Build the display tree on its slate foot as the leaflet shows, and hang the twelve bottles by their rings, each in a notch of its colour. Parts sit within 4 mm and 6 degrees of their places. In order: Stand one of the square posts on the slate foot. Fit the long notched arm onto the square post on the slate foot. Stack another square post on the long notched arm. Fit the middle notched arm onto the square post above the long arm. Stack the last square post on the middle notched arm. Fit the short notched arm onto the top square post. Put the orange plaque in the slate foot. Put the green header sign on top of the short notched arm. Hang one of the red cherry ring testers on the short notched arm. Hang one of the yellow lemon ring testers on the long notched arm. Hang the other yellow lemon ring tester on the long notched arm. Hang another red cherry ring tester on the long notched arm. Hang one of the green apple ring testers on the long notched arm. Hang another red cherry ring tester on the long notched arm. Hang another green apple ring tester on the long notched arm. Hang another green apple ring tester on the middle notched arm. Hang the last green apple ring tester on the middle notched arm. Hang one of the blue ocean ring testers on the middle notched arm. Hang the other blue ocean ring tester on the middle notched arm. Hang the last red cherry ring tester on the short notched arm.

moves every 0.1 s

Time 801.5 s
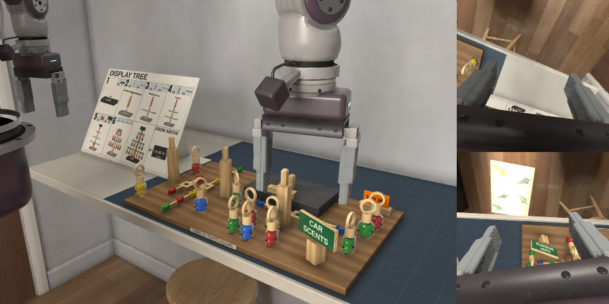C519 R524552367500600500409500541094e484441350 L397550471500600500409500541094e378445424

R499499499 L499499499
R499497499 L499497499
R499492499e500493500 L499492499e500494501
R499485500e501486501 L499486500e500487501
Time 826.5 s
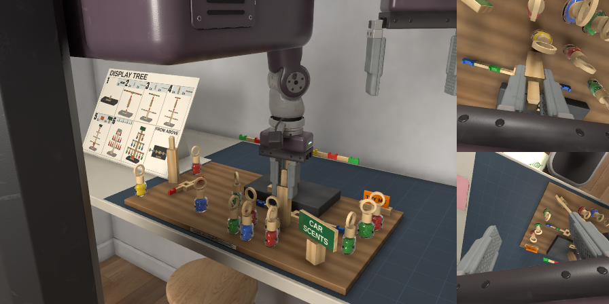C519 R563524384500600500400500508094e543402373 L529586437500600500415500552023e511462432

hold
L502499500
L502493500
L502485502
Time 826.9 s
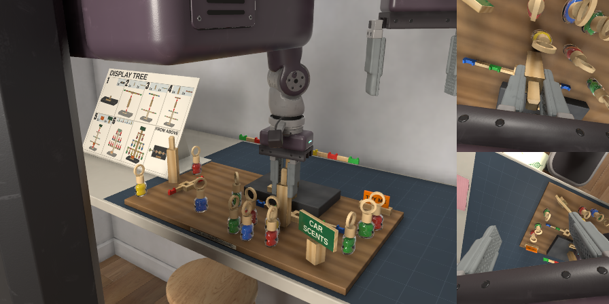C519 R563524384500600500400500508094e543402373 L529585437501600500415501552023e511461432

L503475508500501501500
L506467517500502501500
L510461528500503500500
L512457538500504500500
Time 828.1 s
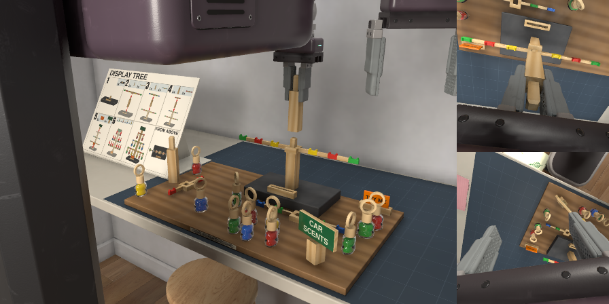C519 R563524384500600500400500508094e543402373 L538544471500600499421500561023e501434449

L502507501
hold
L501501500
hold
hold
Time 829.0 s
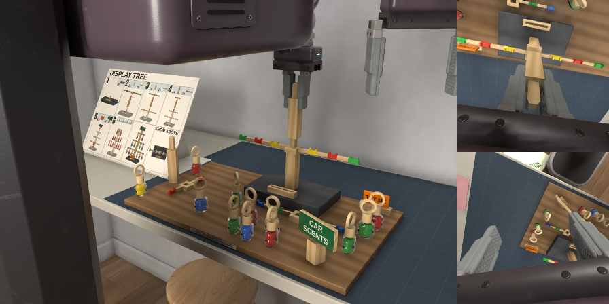C519 R563524384500600500400500508094e543402373 L538548471500600500421500561023e502437450

L501512501
L501514500
L502512500
L502508500
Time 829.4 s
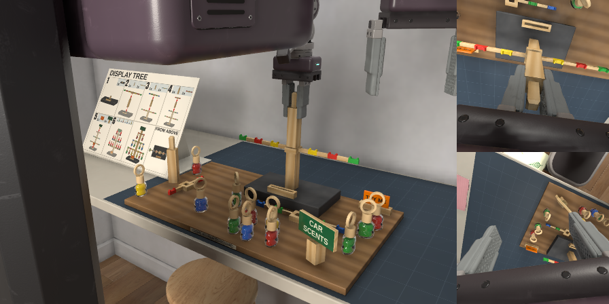C519 R563524384500600500400500508094e543402373 L538554471500600500421500561023e503441450

L502504500
hold
hold
hold
L502501501
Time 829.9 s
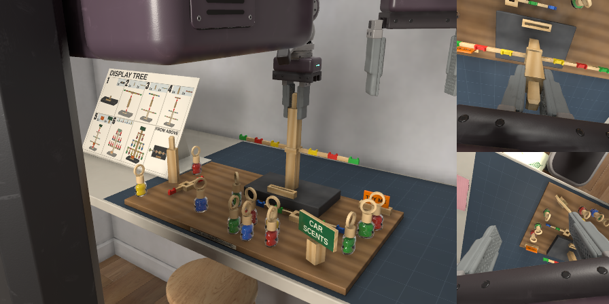C519 R563524384500600500400500508094e543402373 L538554471500600500421500562023e503441450

hold
hold
hold
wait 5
L502501500500500500517
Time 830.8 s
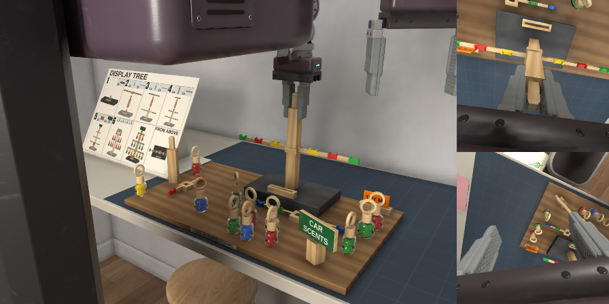C519 R563524384500600500400500508094e543402373 L538554471500600500421500561023e503441451

hold
hold
hold
L500498498500499500500
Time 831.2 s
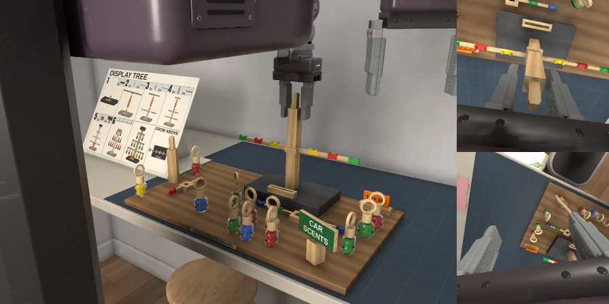C519 R563524384500600500400500508094e543402373 L538554471500600500421500561040e503441451

L497495495500496500500
L494491489500491500500
L489488483500485501500
L487493478500480501500
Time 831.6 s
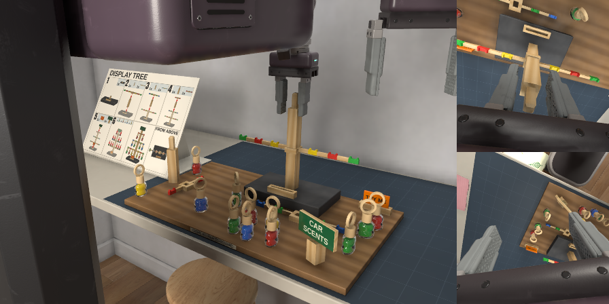C519 R563524384500600500400500508094e543402373 L535550467500600500414500551040e502436448

L486504476500477500500
L486517475500474500500
L487526474500471501500
L489531475500469501500
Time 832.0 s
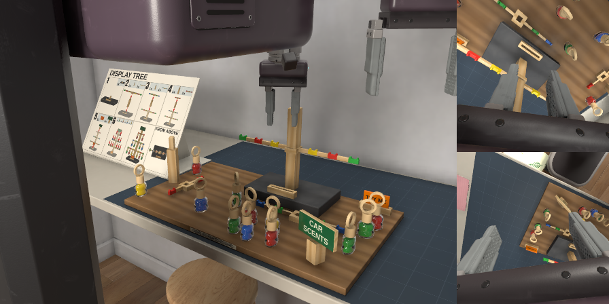C519 R562524384500600500400500508094e543402373 L529556456500600501401500515040e503436443

L491533477500468500500
L494534482500469499500
L498535487500469500500
L503537491500469500500
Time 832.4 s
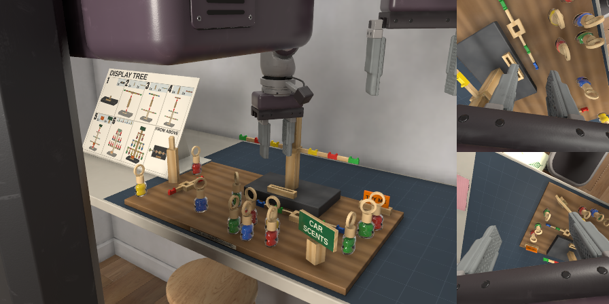C519 R562524384500600500400500508094e543402373 L525570448500600501405500469040e507447440

L508538496500469499500
L510537501500470499500
L511535504500473499500
L511529504500478499500
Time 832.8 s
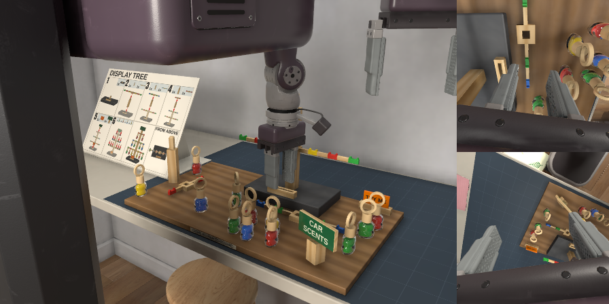C519 R563524384500600500400500508094e543402373 L529586448500600500427500431040e509463439

L509519503500485499500
L506510502500492500500
L504504502
L502501501
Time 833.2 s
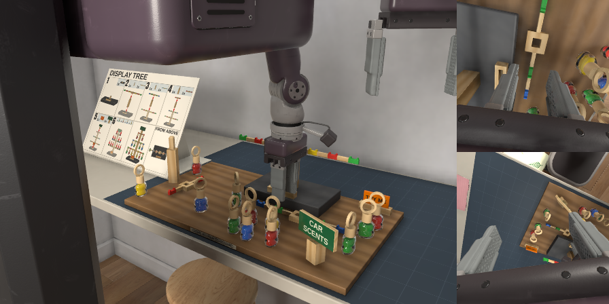C519 R563524384500600500400500508094e543402373 L531592448500600500438500421040e509469440

hold
hold
L502506500500500500483
L502512500
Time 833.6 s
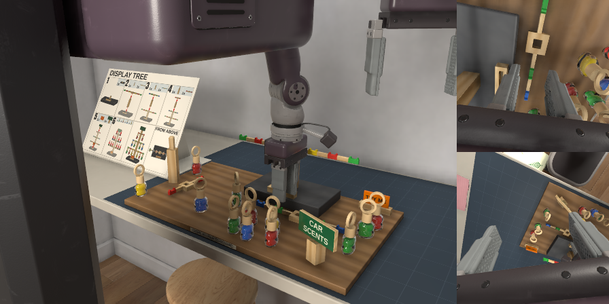C519 R563524384500600500400500508094e543402373 L531593448500600500438500421023e509470440

L502519500
L502523500
L502521500
L501515500
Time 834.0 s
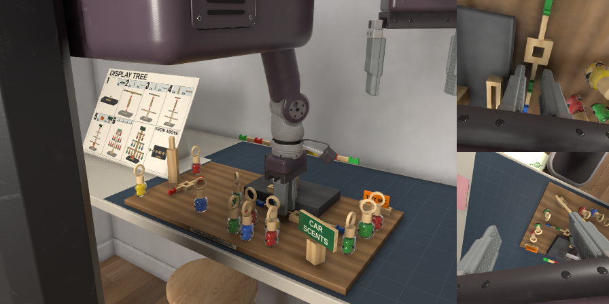C519 R563524384500600500400500508094e543402373 L531601448499600500438500421023e508479439

L502508500
L501503500
hold
hold
L501500500500500500477
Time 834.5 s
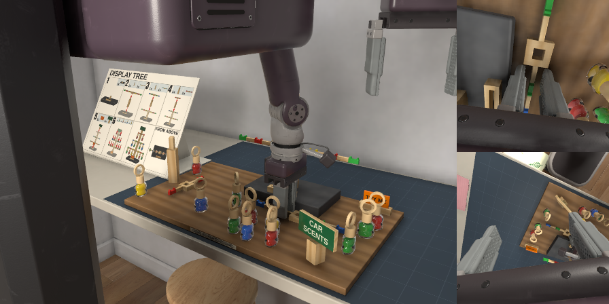C519 R563524384500600500400500508094e543402373 L531603448500600500438500421023e507481439

hold
hold
L501501500500500500500
L502500501
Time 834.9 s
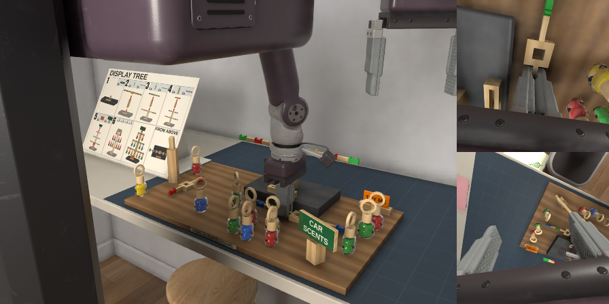C519 R563524384500600500400500508094e543402373 L531603448500600500438500422006e507481439

L502493501
L502483500
L501471500
L500461500
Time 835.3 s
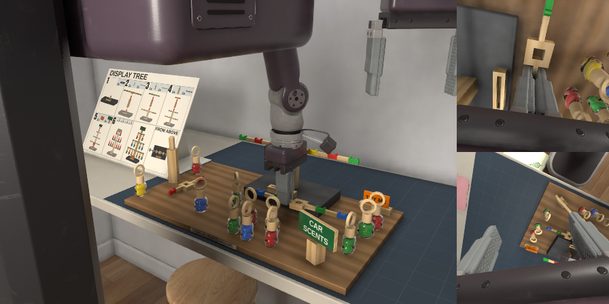C519 R563524384500600500400500508094e543402373 L531593449501600500438501422006e508473439

L501455501
L501453501
L501451503
L501449507
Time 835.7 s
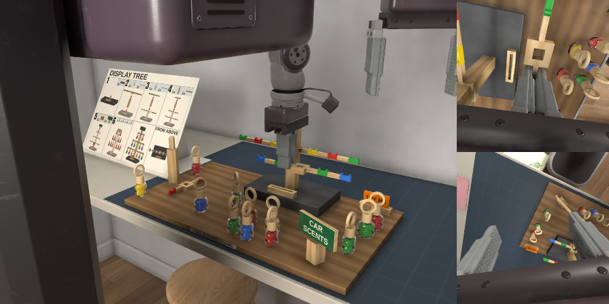C519 R563524384500600500400500508094e543402373 L531572449501600501438501422006e508453440

L501447513
L501446518
L502445525
L502445532
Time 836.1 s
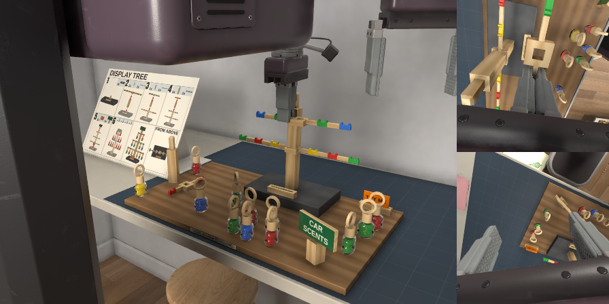C519 R563524384500600500400500508094e543402373 L531549458501600500438501422006e502433443

L502452539
L502462542
L502476536
L502488528
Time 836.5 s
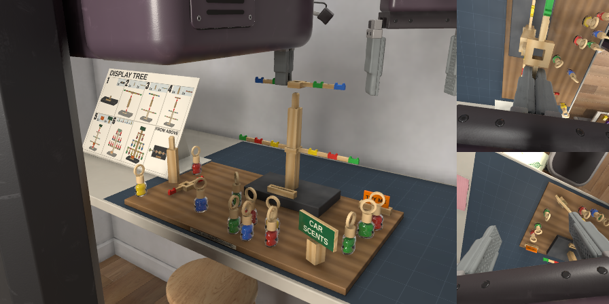C519 R562524384500600500400500508094e543402373 L531534474500600500438500422006e495424449

L502501516
L502508507
L502507502
hold
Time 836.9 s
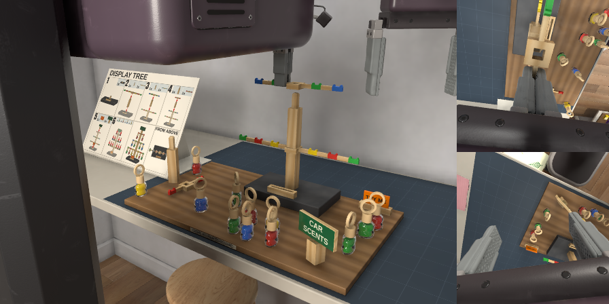C519 R563524384500600500400500508094e543402372 L531536476500600500438500421006e495426451

hold
hold
L502504501
L502508500501499501500
L502511500
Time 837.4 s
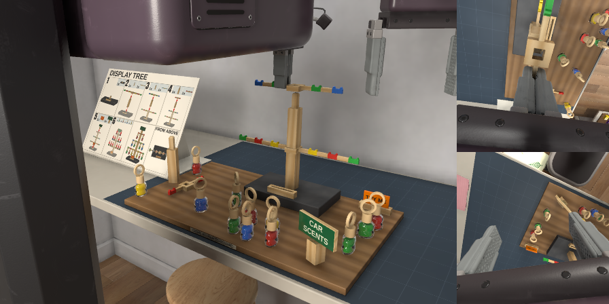C519 R563524384500600500400500508094e543402373 L531538477500600501439500421006e496428451

L502513500
L502517500
L502518500
L501516500
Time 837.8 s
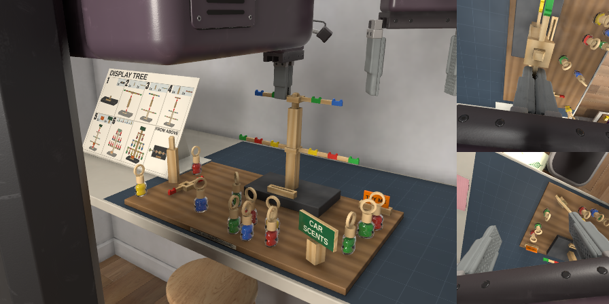C519 R563524384500600500400500508094e543402373 L531544476499600501439500421006e498433452

L501511500
L501506500
hold
hold
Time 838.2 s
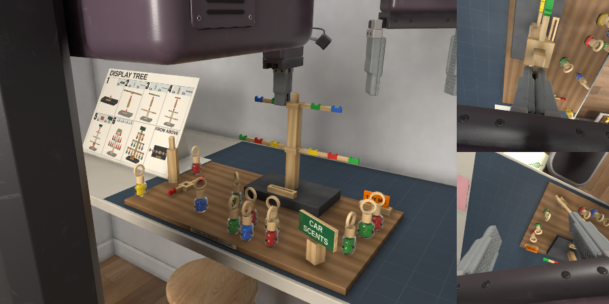C519 R562524384500600500400500508094e543402373 L531547476499600501439501421006e498435453

L502502501500500500539
hold
hold
L501500500
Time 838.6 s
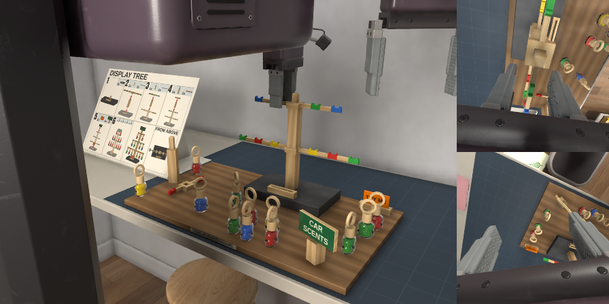C519 R563524384500600500400500508094e543402373 L531548477500600501439501421045e498435453

L501496499500501501500
L502489499500503500500
L500485502500505500500
L495487506500507500500
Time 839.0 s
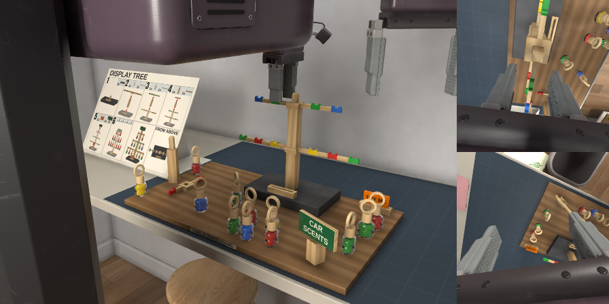C519 R563524384500600500400500508094e543402373 L531544477500600501436501424045e497432452

L488495512500510500500
L480506520500513501500
L471516528500516501500
L464523534499520500500
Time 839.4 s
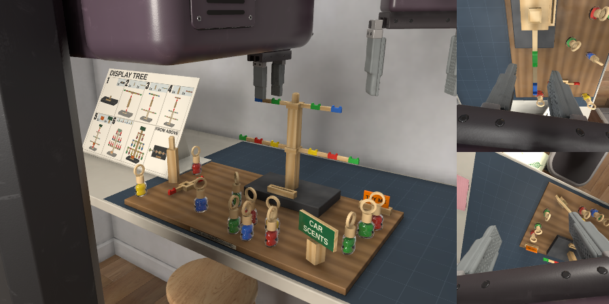C519 R563524384500600500400500508094e543402373 L522545485500600501422501437045e492432458

L457525533499522500500
L451525529500524500500
L447524521501524500500
L444523512501524500500
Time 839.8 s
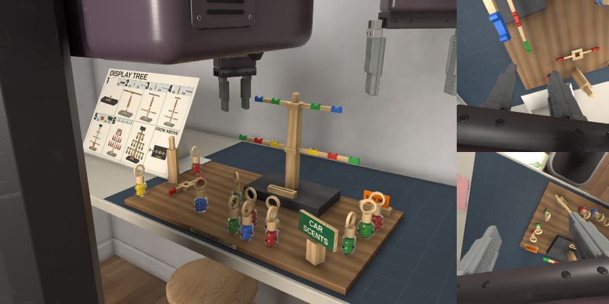C519 R563524384500600500400500508094e543402372 L502556497501600500406501467045e482437470

L442522506501523501500
L441521501501523501500
L444520498500521501500
L450517498500519501500
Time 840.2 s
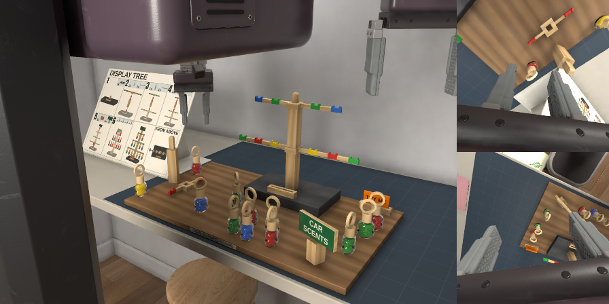C519 R562524384500600500400500508094e543402372 L477565498501600500400501500045e468441478

L461514499500515501500
L474509499501510501500
L486505499501506501500
hold
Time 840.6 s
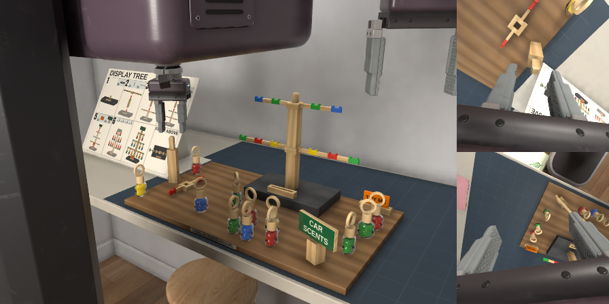C519 R562524384500600500400500508094e543402372 L464569498501600501401501517045e460444481

hold
hold
hold
L501505500
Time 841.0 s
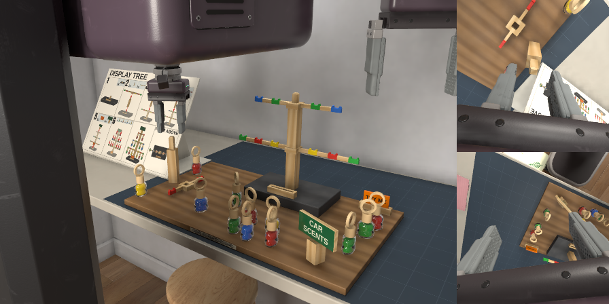C519 R563524384500600500400500508094e543402372 L464569498500600501401500517045e460444481

L501512500
L501519500
L502524500
L502526500
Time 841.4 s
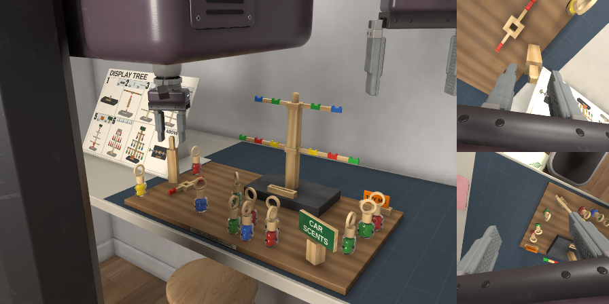C519 R563524384500600500400500508094e543402372 L463576498500600500401500517045e460451483

L501525500
L501520500500500500500
L501514499
L502507499
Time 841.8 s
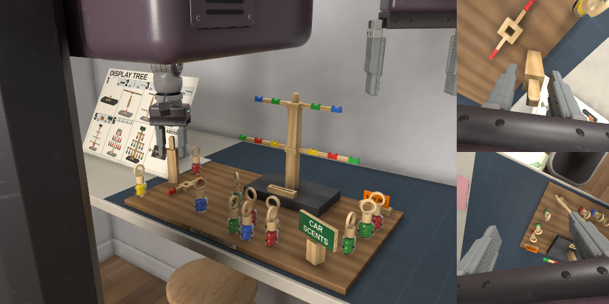C519 R562524384500600500400500508094e543402372 L463585498500600500401500517045e460460484

L502502500
hold
hold
L501500500500500501460
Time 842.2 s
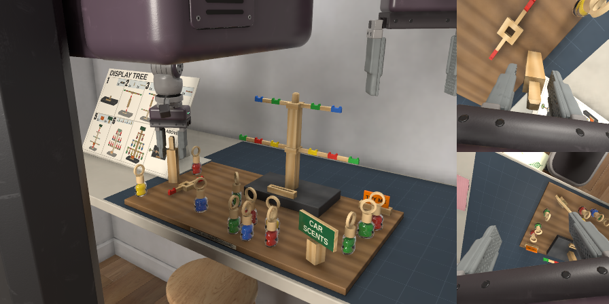C519 R563524384500600500400500508094e543402372 L464586498500600500401500517045e460460484

L501500500500500501460
L501500500500500500460
L501501500500500500477
hold
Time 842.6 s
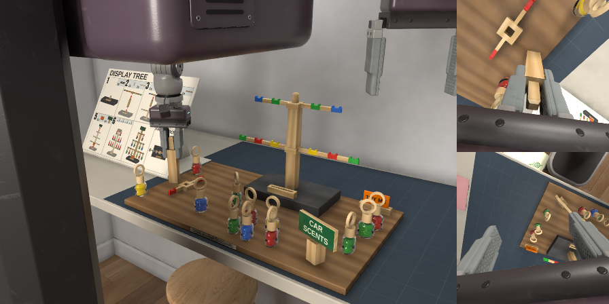C519 R563524384500600500400500508094e543402372 L463586498500600500401500517023e460460484

hold
L502496500
L502489500500501500500
L506478499500503500500
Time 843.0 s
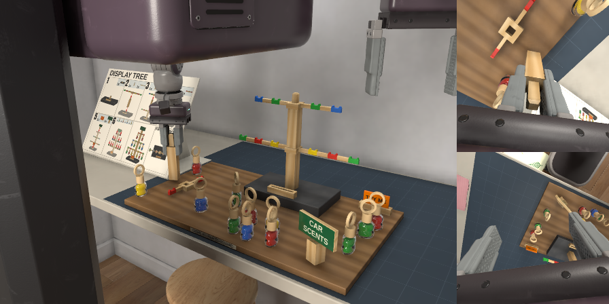C519 R562524384500600500400500508094e543402372 L464583498500600501402500518023e460458484

L512467497500504500500
L522458493499505501500
L531452490499507501500
L536449488499508500500
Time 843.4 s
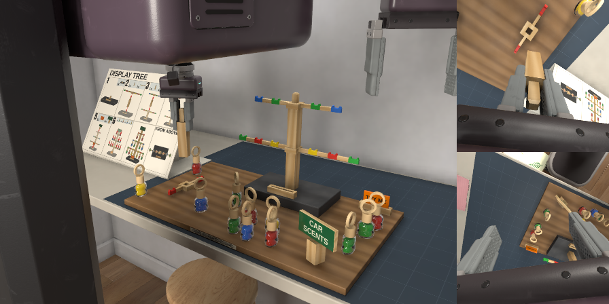C519 R563524384500600499400500508094e543402372 L473564495500600501404500527023e466442478

L537448487499508500500
L538448488499509500500
L538449488499509500500
L540450487499508500500
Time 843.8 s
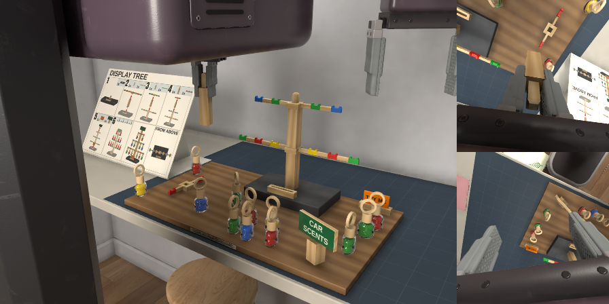C519 R563524384500600499400500508094e543402373 L489542489500600501408500539023e473423467

L542452486499508500500
L546458484499509500500
L553465483499509500500
L558475482499509500500
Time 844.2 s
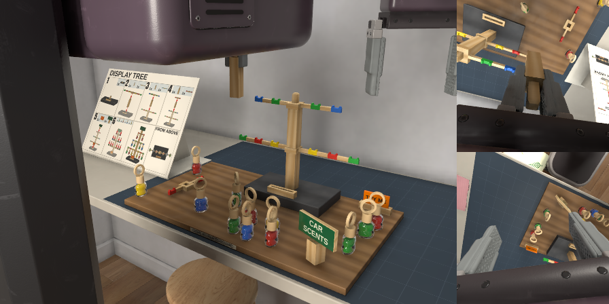C519 R562524384500600500400500508094e543402373 L508525482500600501413499550023e479412454

L561484480499508500500
L560491480499508500500
L557494481499508499500
L547496484499506499500
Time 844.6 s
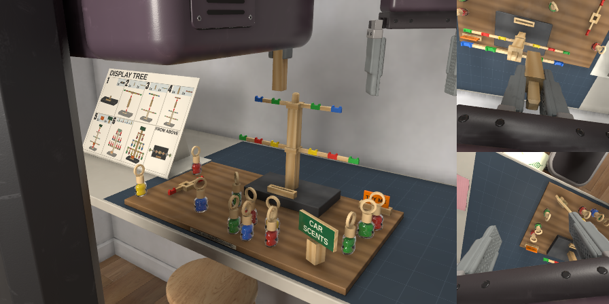C519 R563524384500600500400500508094e543402373 L532521473499600500419499559023e490415447

L532497489500504499500
L519499495500502499500
L509500498
hold
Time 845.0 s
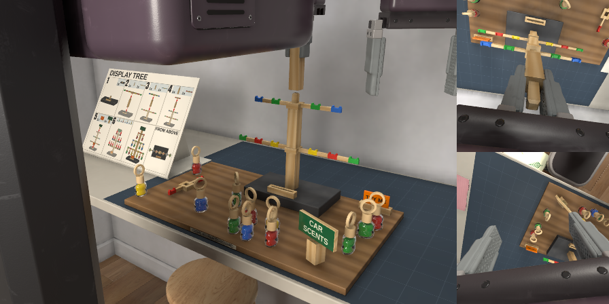C519 R562524384500600500400500508094e543402373 L538520471500600500421500561023e494418445

hold
hold
L502503501
L502506501501501500500
L501509500
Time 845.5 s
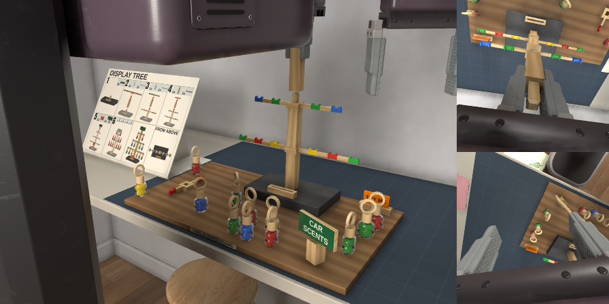C519 R563524384500600500400500508094e543402373 L538521471500600501421500562023e494418445

L501510500
L502512500
L502513500
L501511500
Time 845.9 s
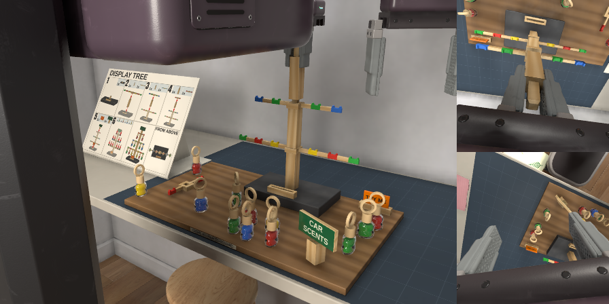C519 R563524384500600500400500508094e543402373 L538526471500600501422500562023e496421446

L501508500
hold
hold
hold
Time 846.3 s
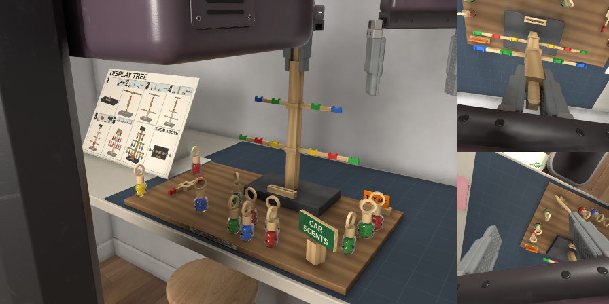C519 R562524384500600500400500508094e543402373 L538527471500600501422500562023e496422446

L502502501
L502501501
hold
hold
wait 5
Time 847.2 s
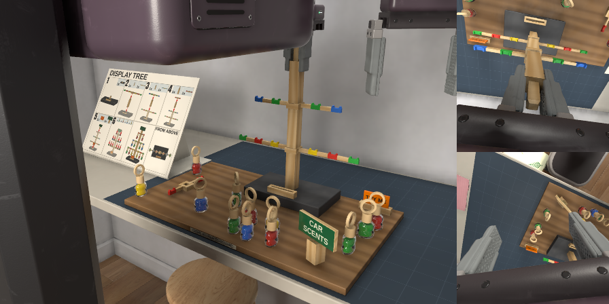C519 R563524384500600500400500508094e543402373 L538527471500600501422500562023e496422446

L502500500500500500522
hold
hold
hold
hold
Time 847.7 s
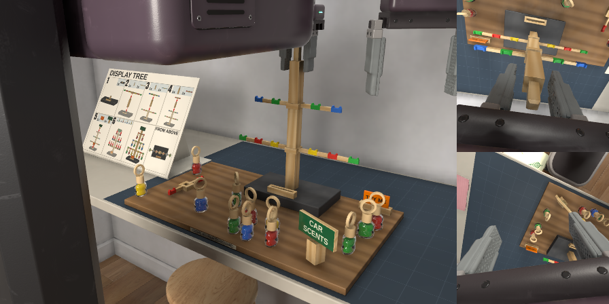C519 R563524384500600500400500508094e543402373 L538527471500600501422500562045e496422446

L499498497
L496493493
L490490488
L483489483
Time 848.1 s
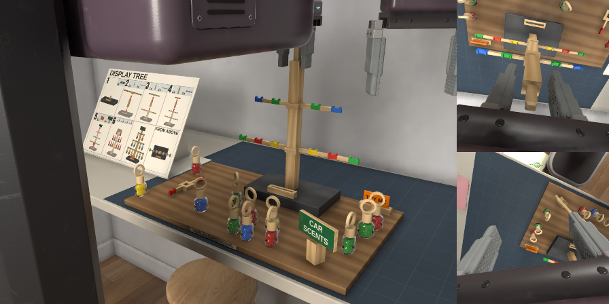C519 R563524384500600500400500508094e543402373 L536525468501600501422500562045e494418444

L476499485
L470515492
L463530497499501501500
L457539499
